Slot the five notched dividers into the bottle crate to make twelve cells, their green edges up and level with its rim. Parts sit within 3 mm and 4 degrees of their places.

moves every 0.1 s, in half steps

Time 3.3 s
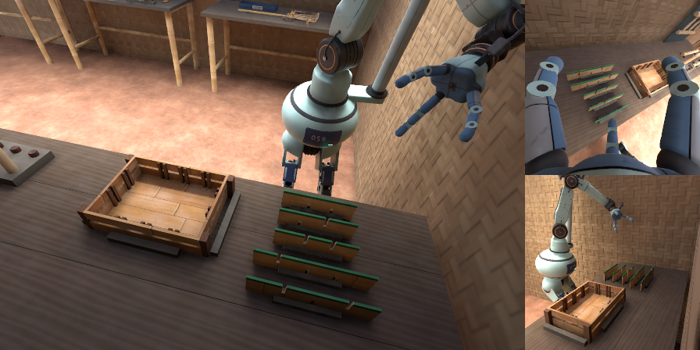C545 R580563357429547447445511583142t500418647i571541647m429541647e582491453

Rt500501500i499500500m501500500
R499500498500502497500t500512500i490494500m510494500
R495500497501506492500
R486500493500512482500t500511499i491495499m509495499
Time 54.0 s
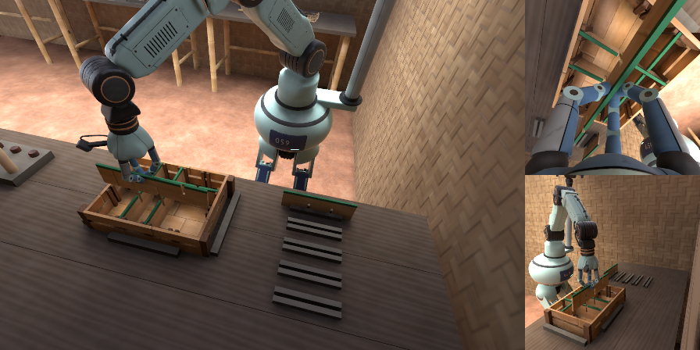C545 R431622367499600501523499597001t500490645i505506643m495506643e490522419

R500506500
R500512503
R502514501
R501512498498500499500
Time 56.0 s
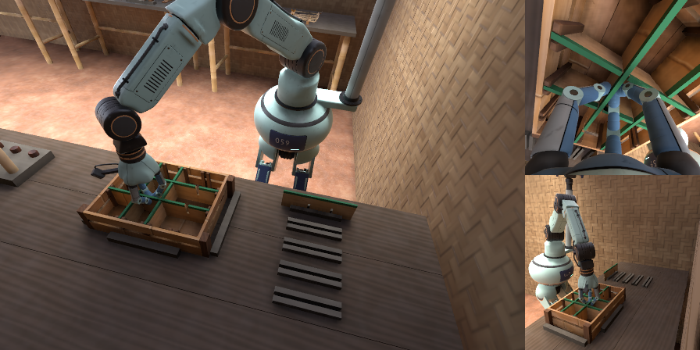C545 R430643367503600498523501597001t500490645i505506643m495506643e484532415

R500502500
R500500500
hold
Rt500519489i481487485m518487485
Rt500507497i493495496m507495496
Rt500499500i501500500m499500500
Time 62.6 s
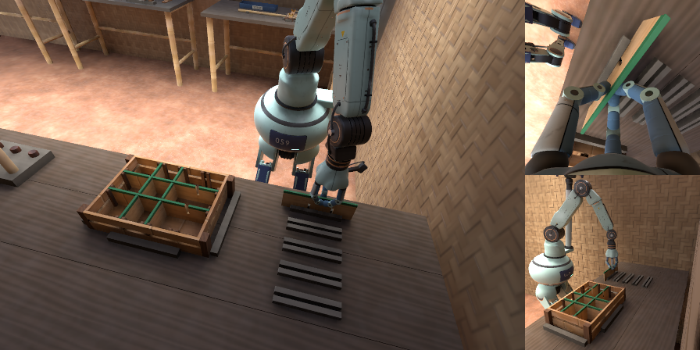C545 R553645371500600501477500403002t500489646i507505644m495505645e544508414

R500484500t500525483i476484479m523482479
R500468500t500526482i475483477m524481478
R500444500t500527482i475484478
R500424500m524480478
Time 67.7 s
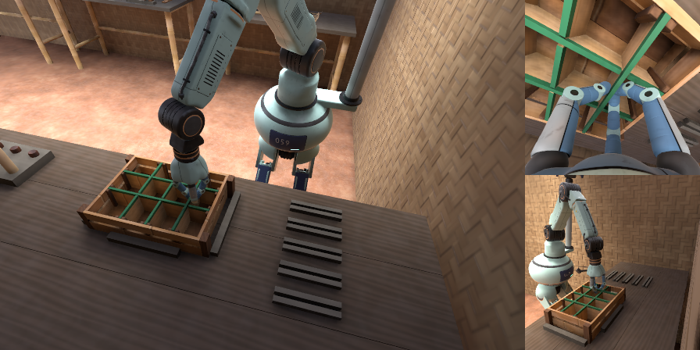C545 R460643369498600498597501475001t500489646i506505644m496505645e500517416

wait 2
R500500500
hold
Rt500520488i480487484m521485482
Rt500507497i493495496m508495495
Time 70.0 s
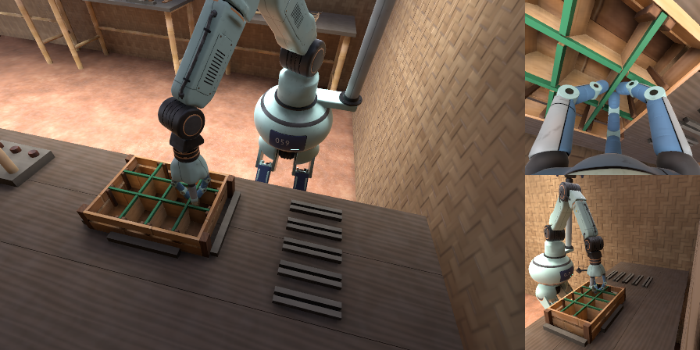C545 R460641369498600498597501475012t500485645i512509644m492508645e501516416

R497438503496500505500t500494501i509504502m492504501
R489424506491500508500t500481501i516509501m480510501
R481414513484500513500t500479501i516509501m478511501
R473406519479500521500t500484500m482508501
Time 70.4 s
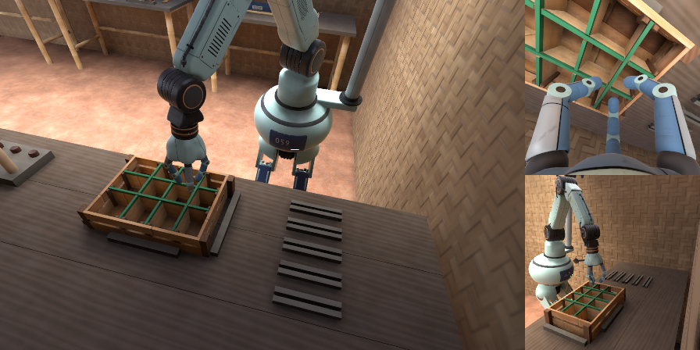C545 R458625370492599490596505474043t500470647i526516646m477515646e507506425

R469406524475498529500
R466408524474500530500
R468412522475502532500
R466422521478502531500
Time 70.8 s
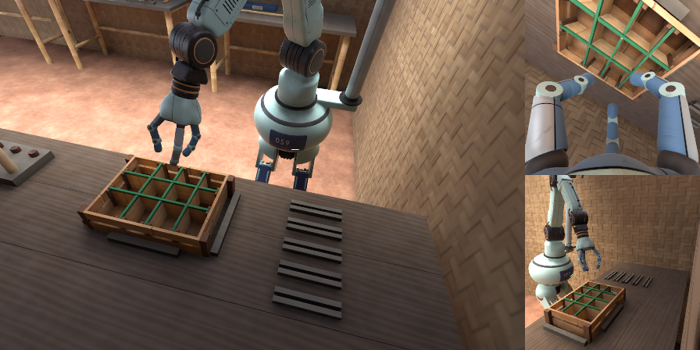C545 R450605375470591472593522472059t500462646i532519647m468519647e518495441

R470434519481500528500i501500500
R477454514486500522500
R487472510493500515500
R495488503496500507500
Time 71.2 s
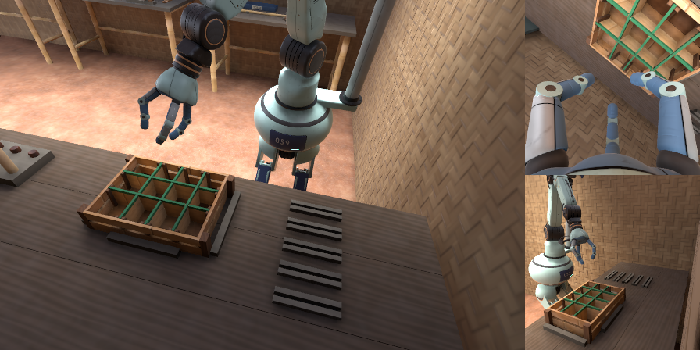C545 R445594378456581462589534469059t500462646i533519647m468519647e524491448

hold
hold
hold
hold
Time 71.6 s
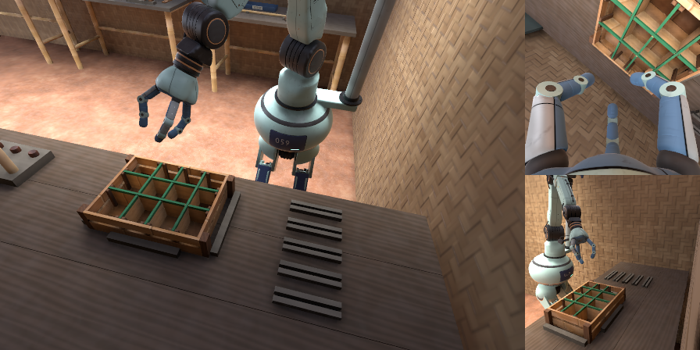C545 R444593377455581462588535468059t500462646i533519647m468519647e524491448

hold
hold
hold
hold
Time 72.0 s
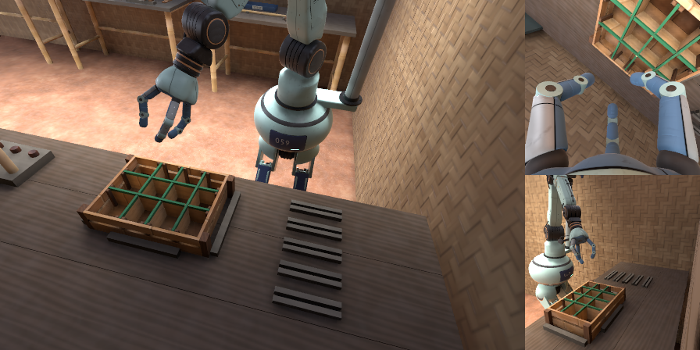C545 R444593378455581462588534468059t500462646i533519647m468519647e524491448

hold
hold
hold
hold
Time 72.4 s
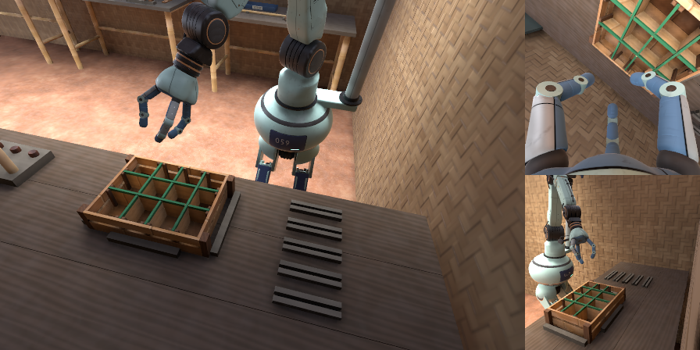C545 R444593378455581462588534468059t500462646i533519647m468519647e524491448

done
